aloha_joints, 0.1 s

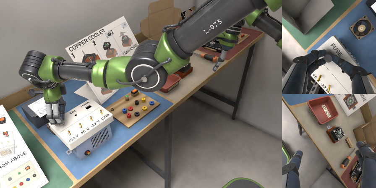R joints -14 -3 117 20 -112 31, 491 -79 172, 57 14 -81, 80 -30 51, 126, tips 0 -75 146, 12 74 147, -12 74 147. L joints 41 41 50 26 -85 102, 560 621 136, -19 14 -97, 79 -57 -23, 11, tips 0 15 144, 12 -14 146, -12 -13 146. Torso joints 781. Base. Camera -107 679 703, 66 -41 -63, -57 -82 -7
[0.722, 0.709, 0.881, 0.451, -1.483, 1.772, 0.09, 0.000, 0.015, 0.144, 0.012, -0.014, 0.146, -0.012, -0.013, 0.146, -0.251, -0.049, 2.034, 0.348, -1.962, 0.546, 1.00, 0.000, -0.075, 0.146, 0.012, 0.074, 0.147, -0.012, 0.074, 0.147, 0.781, 0.000, 0.000, 0.000]

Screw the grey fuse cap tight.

[0.722, 0.763, 0.784, 0.424, -1.745, 1.159, 0.00, 0.000, 0.003, 0.140, 0.012, -0.006, 0.143, -0.012, -0.005, 0.143, -0.252, -0.049, 2.034, 0.347, -1.962, 0.547, 1.00, 0.000, -0.075, 0.146, 0.012, 0.074, 0.147, -0.012, 0.074, 0.147, 0.781, 0.000, 0.000, 0.000]
